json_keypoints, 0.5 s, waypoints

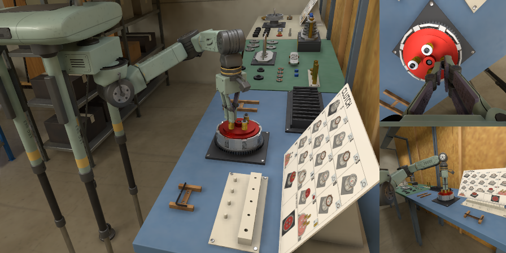R 667 -24 133, 0 0 -100, -71 -71 0, 5. Base. Camera 834 -919 605, -29 82 -49, 95 29 -8
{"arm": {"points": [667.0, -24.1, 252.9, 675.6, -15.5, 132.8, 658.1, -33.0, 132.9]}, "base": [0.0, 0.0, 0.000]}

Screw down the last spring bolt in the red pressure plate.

{"arm": {"points": [667.2, -24.5, 251.8, 678.4, -23.6, 131.8, 656.0, -25.8, 131.9]}, "base": [-0.1, 0.1, 0.000]}
